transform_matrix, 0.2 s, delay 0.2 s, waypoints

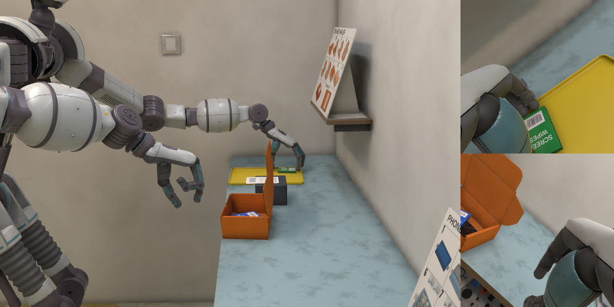R 527 -364 953, 17 1 -99, 97 16 17, 16, tips 22 33 153, 23 84 155, 9 54 93. L 896 494 787, 0 -1 -100, -98 19 0, 88, tips 21 -4 154, 30 -112 155, 6 -112 155. Base. Camera 604 -1655 1388, 3 97 -24, 100 -4 -3
right matrix: -0.163 0.972 0.171 0.527 0.986 0.163 0.013 -0.364 -0.015 0.171 -0.985 0.953; gripper: 0.016; thumb: 0.022 0.033 0.153; index: 0.023 0.084 0.155; middle: 0.009 0.054 0.093
left matrix: -0.192 -0.981 -0.001 0.896 -0.981 0.192 -0.013 0.494 0.013 -0.002 -1.000 0.787; gripper: 0.088; thumb: 0.021 -0.004 0.154; index: 0.030 -0.112 0.155; middle: 0.006 -0.112 0.155
base: 0.000 0.000 0.000

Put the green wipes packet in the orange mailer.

right matrix: -0.163 0.971 0.172 0.528 0.986 0.163 0.014 -0.363 -0.015 0.172 -0.985 0.954; thumb: 0.021 0.032 0.153; index: 0.023 0.083 0.155
left matrix: -0.192 -0.981 0.005 0.893 -0.981 0.192 -0.004 0.494 0.003 -0.006 -1.000 0.782; middle: 0.006 -0.112 0.154
